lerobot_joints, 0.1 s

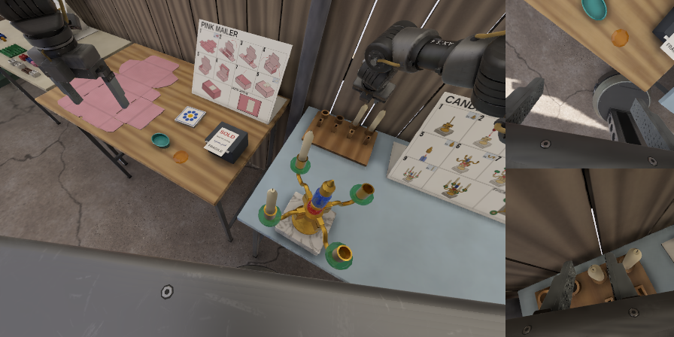R joints 97 17 -121 58 -60 -18 -12, 774 -332 164, 53 -37 -77, -57 -82 0, 39. L joints -37 134 37 108 -71 29 140, 474 421 315, 0 0 -100, 0 -100 0, 110. Torso joints 712. Base. Camera 119 9 635, 54 7 -84, 12 -99 0
{"right_j1.pos": 96.8, "right_j2.pos": 17.1, "right_j3.pos": -121.1, "right_j4.pos": 57.7, "right_j5.pos": -59.7, "right_j6.pos": -18.5, "right_j7.pos": -11.9, "right_grip.pos": 35, "left_j1.pos": -36.6, "left_j2.pos": 133.6, "left_j3.pos": 36.8, "left_j4.pos": 107.5, "left_j5.pos": -70.5, "left_j6.pos": 29.3, "left_j7.pos": 139.5, "left_grip.pos": 100, "t1.pos": 712.1, "forward.pos": 0.0, "left.pos": 0.0, "turn_left.pos": 0.0}

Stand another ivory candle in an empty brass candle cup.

{"right_j1.pos": 96.4, "right_j2.pos": 17.1, "right_j3.pos": -121.3, "right_j4.pos": 57.7, "right_j5.pos": -59.4, "right_j6.pos": -18.7, "right_j7.pos": -12.0, "right_grip.pos": 35, "left_j1.pos": -36.6, "left_j2.pos": 133.6, "left_j3.pos": 36.8, "left_j4.pos": 107.5, "left_j5.pos": -70.6, "left_j6.pos": 29.3, "left_j7.pos": 139.5, "left_grip.pos": 100, "t1.pos": 712.1, "forward.pos": 0.0, "left.pos": 0.0, "turn_left.pos": 0.0}
